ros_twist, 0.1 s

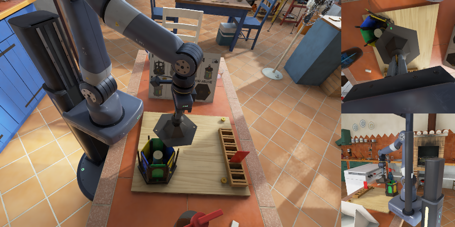R 404 26 295, 0 1 -100, -58 81 1, 5. Base. Camera 521 -353 748, -24 61 -75, 89 45 8

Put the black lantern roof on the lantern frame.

twist: {linear: {x: -0.037, y: -0.212, z: 0.030}, angular: {x: -0.03, y: 0.08, z: -0.22}}
gripper: {position: 0.000}
cmd_vel: {linear: {x: 0.000, y: 0.000}, angular: {z: 0.00}}
